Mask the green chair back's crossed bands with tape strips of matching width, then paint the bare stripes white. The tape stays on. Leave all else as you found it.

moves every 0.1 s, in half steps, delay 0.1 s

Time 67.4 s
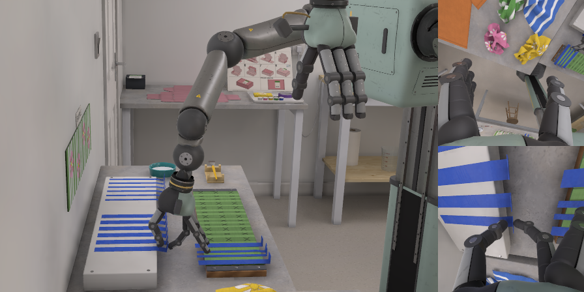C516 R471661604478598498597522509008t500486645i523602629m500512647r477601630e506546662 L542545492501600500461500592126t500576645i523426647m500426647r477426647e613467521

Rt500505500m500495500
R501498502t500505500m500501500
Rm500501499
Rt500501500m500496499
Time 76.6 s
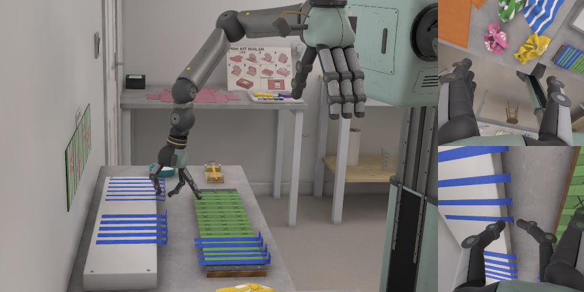C516 R463659690479598499597521510019t500481645i523603629m500517646r477603629e511536736 L542545492501600500461500592126t500576645i523426647m500426647r477426647e612468522

hold
hold
hold
hold
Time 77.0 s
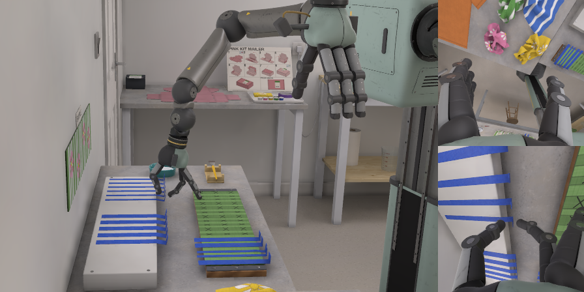C516 R463659690479598499597522510019t500481645i523603629m500517646r477603629e511536736 L542545492501600500461500592126t500576645i523426647m500426647r477426647e613468522

hold
R502498499
hold
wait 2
R502498499
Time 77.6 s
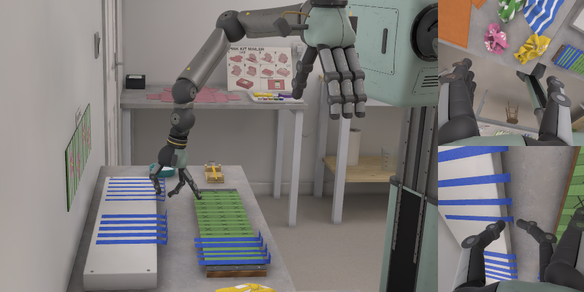C516 R463659690479598499597521510019t500481645i523603629m500517646r477603629e511536736 L542545492501600500461500592126t500576645i523426647m500426647r477426647e612468522

hold
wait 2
R502508499t500503500m500497500
R502516499t500505500m500496500
R500512500
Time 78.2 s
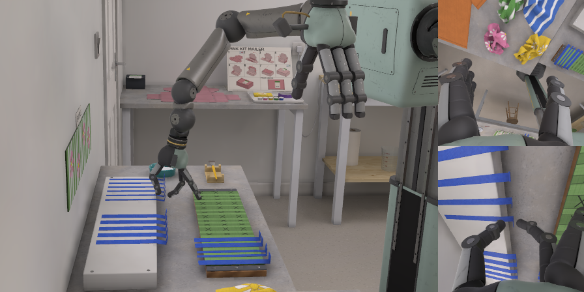C516 R463660690479598499597521510018t500481645i523603629m500517646r477603629e511537735 L542545492501600500461500592126t500576645i523426647m500426647r477426647e612468522

R500502500t500505500m500496500
Rt500505500m500496500
Rt500505500m500496500
Rt500505500m500496500
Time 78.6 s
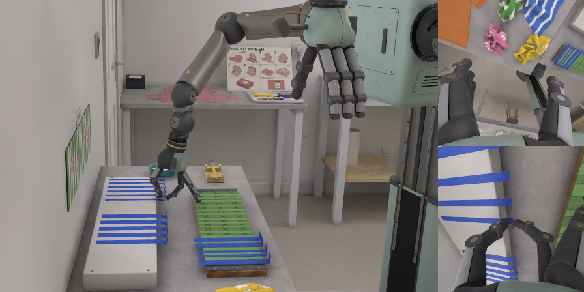C516 R463661690479598499597521510008t500487645i523603629m500512646r477603629e511538734 L542545492501600500461500592126t500576645i523426647m500426647r477426647e612468522

Rt500505500m500496500
Rt500505500m500501500
Rt500502499i500499501m500496498r500499501
Rt500505497i500497503m500489495r500495504
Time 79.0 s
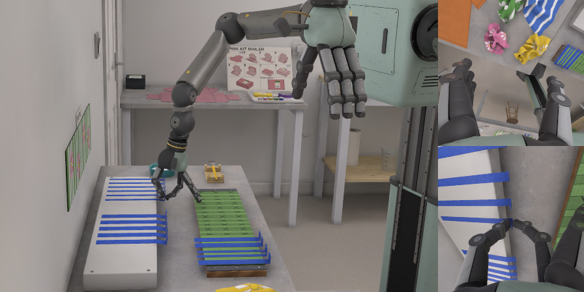C516 R463661690479598499597521510000t500492645i523603629m500510647r477603629e511538734 L542545492501600500461500592126t500576645i523426647m500426647r477426647e612468522

R500496500t500509494i500493506m500482491r500494505
R493482500t500509495i500492506r500494505
R480466498t500510495i500493506m500483492r500494505
R466450498t500509496i500494505r500494505
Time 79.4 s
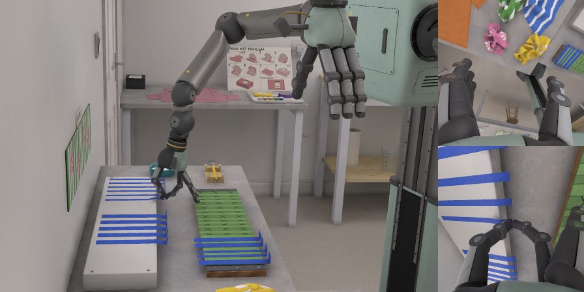C516 R462660690479598499597521510000t500494643i523597634m500508645r477598633e511537735 L542545492501600500461500592126t500576645i523426647m500426647r477426647e612468522

R456438497i500493504r500493505
R445428494i500495503r500493504e486468481
R440426495r500493504e485464476
R443424495r500493504
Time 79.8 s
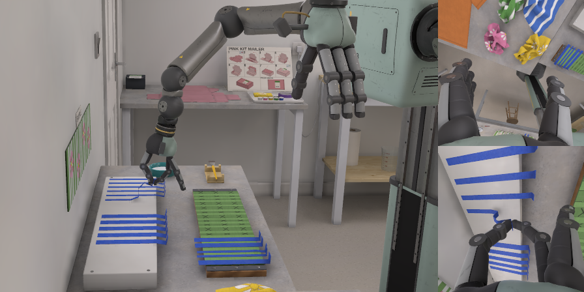C516 R452648689479598499597522510000t500494643i523587641m500507645r477590639e509532734 L542545492501600500460500592126t500576645i523426647m500426647r477426647e612468522

R457430496r500493504
R477430498r500493504
R498432501
R510432501
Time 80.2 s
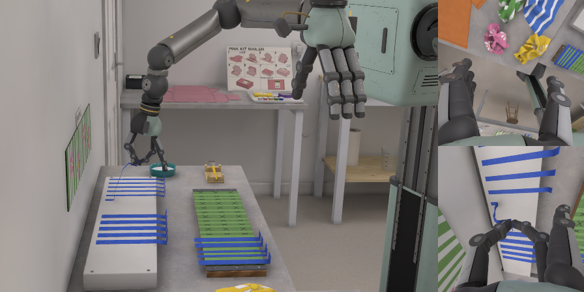C516 R442632688479598499597521509000t500494644i523584643m500507645r477582644e508525731 L542545492501600500461500592126t500576645i523426647m500426647r477426647e613467521

R517436501
R534452498
R550472486
R561486458
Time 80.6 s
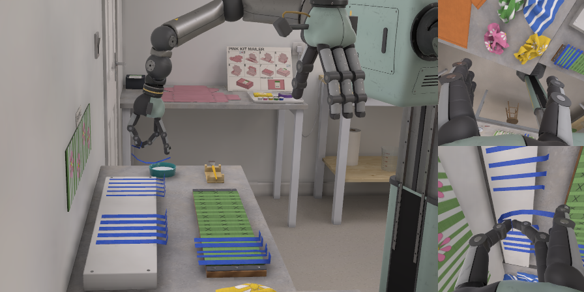C516 R446619687478598499597522509000t500494644i523584643m500507645r477579645e511520736 L542545492501600500460500592126t500576645i523426647m500426647r477426647e613467521

R566494431501500497500e486488473
R567500419
R565498415501500497500
R568498416
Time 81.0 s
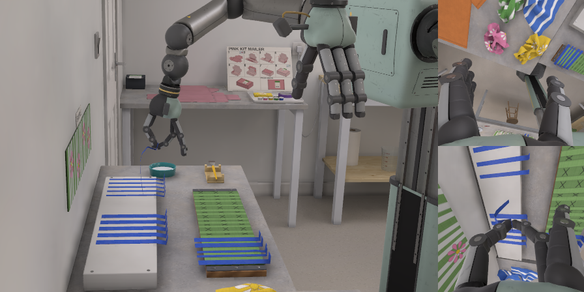C516 R460618675479598499597521509000t500494644i523584643m500507645r477579645e510518734 L542545492501600500460500592126t500576645i523426647m500426647r477426647e612468522

R569498418501500497500
R569498418500500496500
R569500418e474494431
R568506423
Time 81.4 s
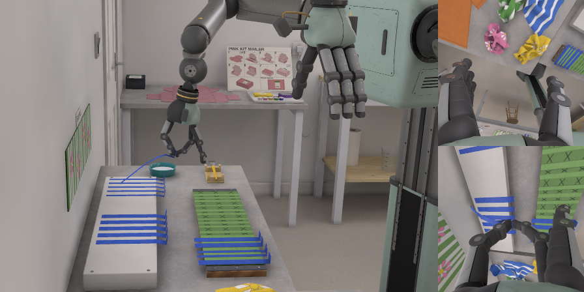C516 R474617656481598499598519509000t500494644i523584643m500507645r477579645e504518722 L542545492501600500460500592126t500576645i523426647m500426647r477426647e612468522

R565514427499498498500
R561546451
R556574477499500498500
R567572499501500497500
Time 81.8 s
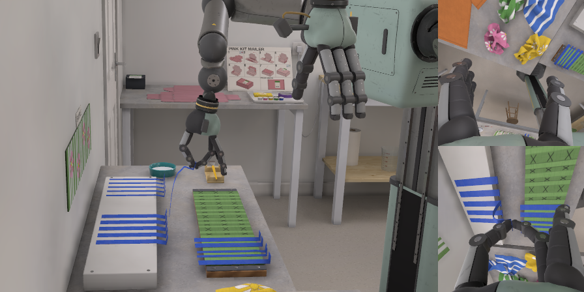C516 R488623641482598499598518510000t500494644i523584643m500507645r477579645e500520709 L542545492501600500461500592126t500576645i523426647m500426647r477426647e612468522

R583554510500500496500
R598542515499500494500e500528488
R600536514500500493500
R599548512501500490500
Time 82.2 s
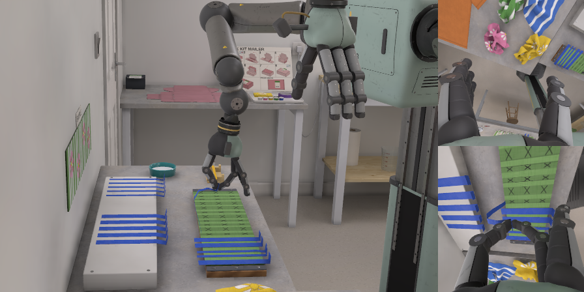C516 R505636642485599499598515510000t500494644i523584643m500507645r477579645e499529705 L542545492501600500461500592126t500576645i523426647m500426647r477426647e613467522

R586562510501500490500
R574574509500500488500
R558580507500500488500
R542578507501500490500e509554485
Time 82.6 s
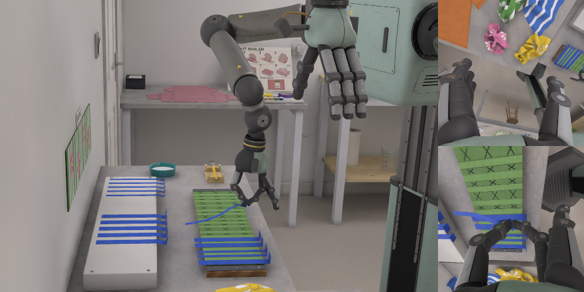C516 R524649643492600499599508510000t500494644i523584643m500507645r477579645e500540701 L542545492501600500461500592126t500576645i523426647m500426647r477426647e613467521

R529568505500500493500e508542486
R515552502499500494500
R507536500500500496500
R504520502
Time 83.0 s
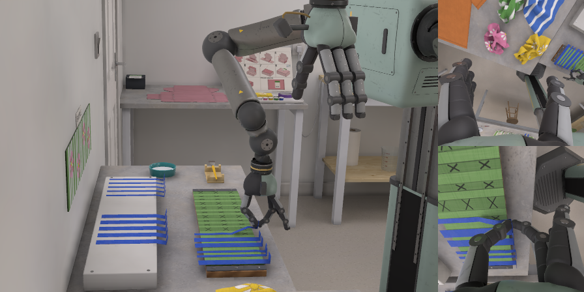C516 R531664644498600500600502510000t500494644i523584643m500507645r477579645e502550698 L542545492501600500460500592126t500576645i523426647m500426647r477426647e612468522

R501506502499500498500
hold
hold
hold
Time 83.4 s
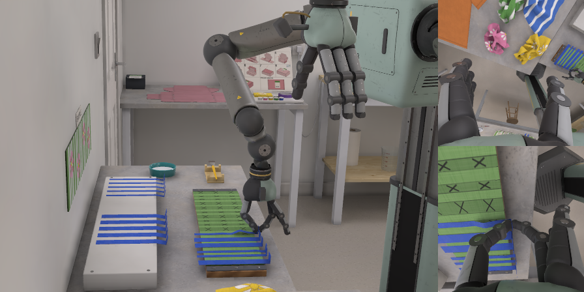C516 R531667644500600500600500510000t500494644i523584643m500507645r477579645e503551698 L542545492501600500460500592126t500576645i523426647m500426647r477426647e612468522

hold
hold
Rt500505498i500503499m500492497
Rt500499500i500501500m500499500
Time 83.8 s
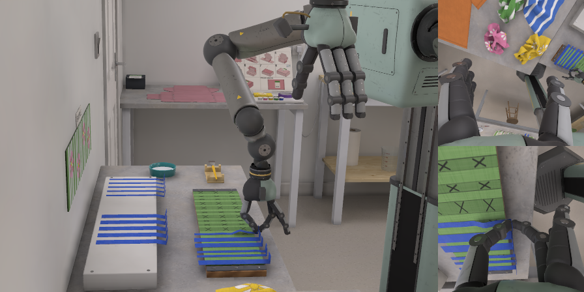C516 R531667644500600500600500510000t500494644i523584643m500507645r477579645e503551698 L542545492501600500461500592126t500576645i523426647m500426647r477426647e612468522

Rm500501500
Ri500498501
R501500502t500499499m500501499
R501502502t500498500i500499500r500502499
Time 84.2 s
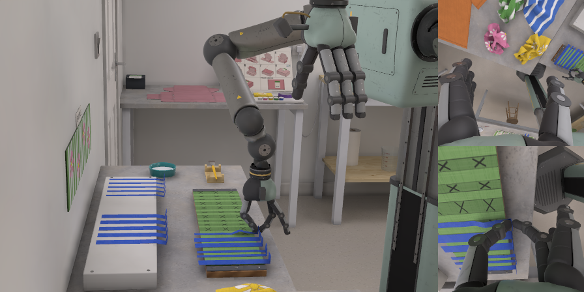C516 R531667644500600500600500510000t500492644i523584643m500509646r477579645e503551698 L542545492501600500461500592126t500576645i523426647m500426647r477426647e612468522

R501504502t500493500i500505497m500505500r500506497
R499506503t500490501i500512492m500508501r500513492
Ri500513491m500507501r500514492
R499498503t500491502i500513490r500513491
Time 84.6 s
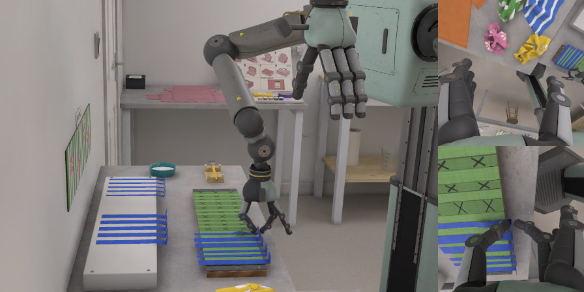C516 R531668644500600500600500510009t500488643i523590639m500515646r477587640e503552698 L542545492501600500461500592126t500576645i523426647m500426647r477426647e612468522

R499480503501500494500t500491502i500509493r500511491
R497462502502500487500t500492502i500506495r500508493
R484458501502500480500t500498501i500503497
R471468499502500473500t500501500r500503498
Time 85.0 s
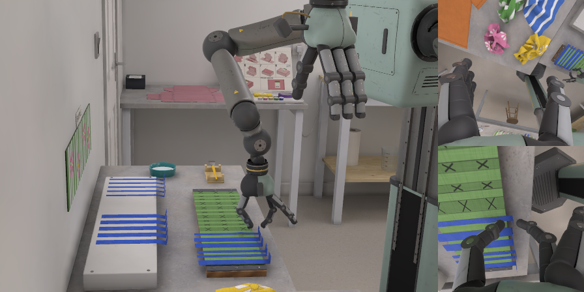C516 R531662644507600501599493510020t500479645i523601631m500517646r477600631e502549700 L542545492501600500461500592126t500576645i523426647m500426647r477426647e612468522

R463492497504500472500
R457514496501500476500i500501499
R463530497501500486500
R460536496
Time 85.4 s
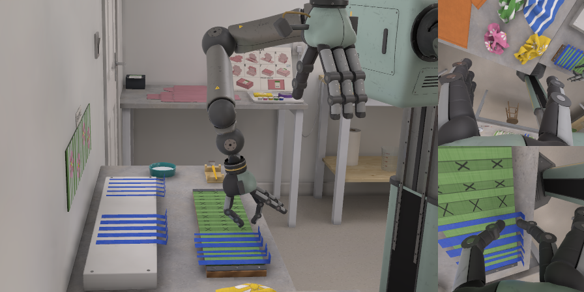C516 R522662644525597503596475509019t500480645i523602629m500517646r477603629e501546701 L542545492501600500461500592126t500576645i523426647m500426647r477426647e612468522

R443524495
R423506493
R411500493e495490465
R410496492t500498501e496488460
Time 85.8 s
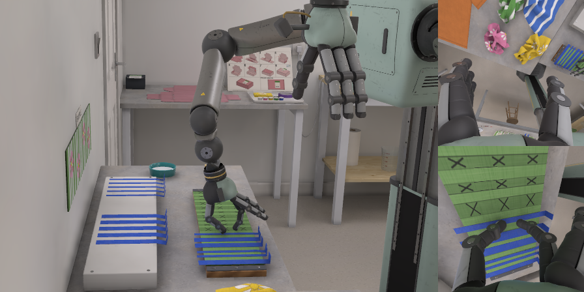C516 R509666642526597503596474509017t500483644i523602629m500517646r477602629e501548696 L543545492501600500461500592126t500576645i523426647m500426647r477426647e613468522

R415478491499500510500t500497501
R424460488497500518500t500498501
R434454470498500527500t500499500
R442456444498500534500
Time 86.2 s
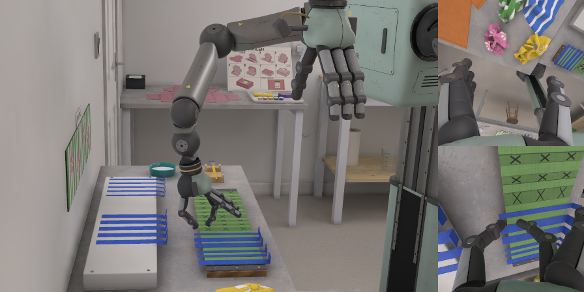C516 R490661639517598502598483509019t500481645i523602629m500517646r477602629e500543692 L542545492501600500461500592126t500576645i523426647m500426647r477426647e613467521

R449468425497500537500
R453476416495500538500
R455486420497500537500
R459498434497500533500
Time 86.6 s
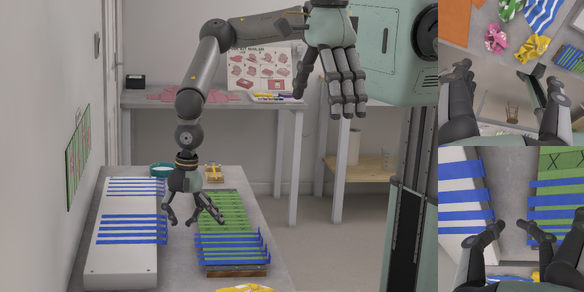C516 R478655622490600499599510510019t500481645i523602629m500517646r477602630e500539684 L542545492501600500460500592126t500576645i523426647m500426647r477426647e613467521

R466516460498500520500
R476526484
R489518497
R499506503498500501500
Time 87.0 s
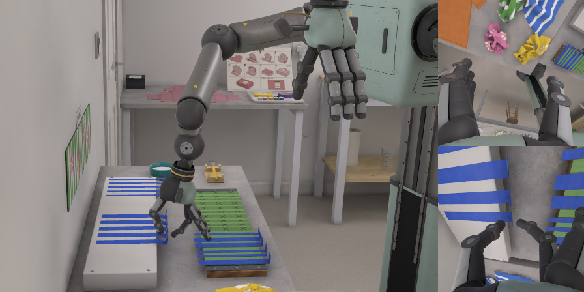C516 R471658614479598499597522510019t500481645i523602629m500517646r477602630e502542674 L542545492501600500461500592126t500576645i523426647m500426647r477426647e613467521

hold
R502498503
hold
hold
hold
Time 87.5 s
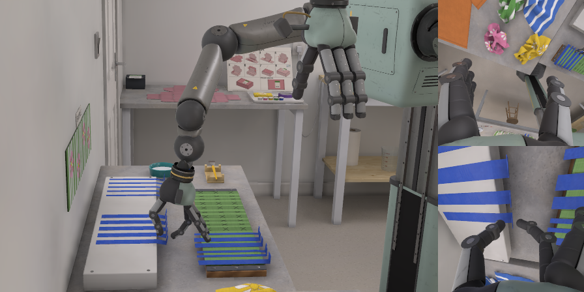C516 R471659614478598498597522509019t500481645i523602629m500517646r477602630e502543674 L542545492501600500460500592126t500576645i523426647m500426647r477426647e613467521

hold
hold
R500498504
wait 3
R499510506t500503500m500497500
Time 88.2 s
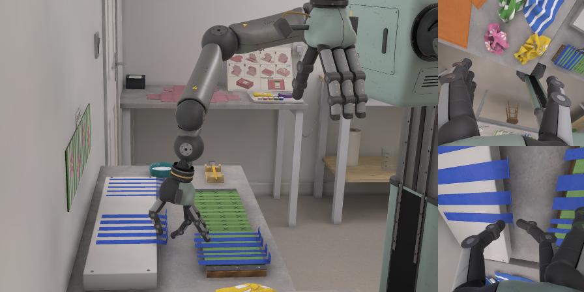C516 R471659614478598498597522509019t500481645i523602629m500517646r477602630e502543674 L542545492501600500461500592126t500576645i523426647m500426647r477426647e613467521

R497518507t500505500m500495500e504510488
R499512506
Rt500505500m500495500
Rt500505500m500495500
